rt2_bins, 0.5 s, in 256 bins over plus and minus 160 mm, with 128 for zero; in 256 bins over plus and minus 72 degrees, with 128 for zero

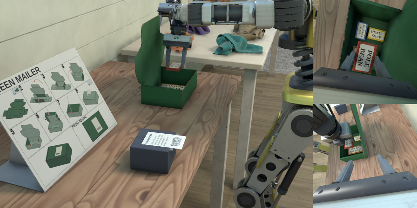R 581 -206 228, -5 70 -71, 100 7 -1, 69. L 479 -40 121, -3 31 -95, 100 7 -1, 53. Base. Camera -26 1405 612, 35 -85 -40, -93 -38 0

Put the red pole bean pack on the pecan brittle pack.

0 128 128 128 128 128 128 96 131 123 72 128 128 129 135 128 128 128
